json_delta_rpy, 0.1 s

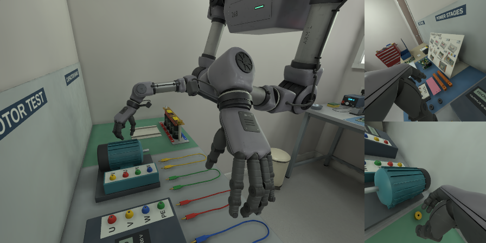R 504 -229 113, -1 0 -100, 90 44 0, 38, tips 15 21 124, 23 73 125, 5 73 126, -11 40 66, -27 37 59. L 356 349 275, 20 0 -98, -9 -100 -1, 96, tips 15 12 123, 26 -105 124, 5 -106 125, -16 -106 122, -40 -102 103. Base. Camera 516 551 499, -33 -86 -39, -94 35 2

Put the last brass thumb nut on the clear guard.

{"right": {"position": {"x": 12.5, "y": 2.3, "z": -13.7}, "rotation": {"roll": 0.1, "pitch": 0.0, "yaw": -1.7}}}
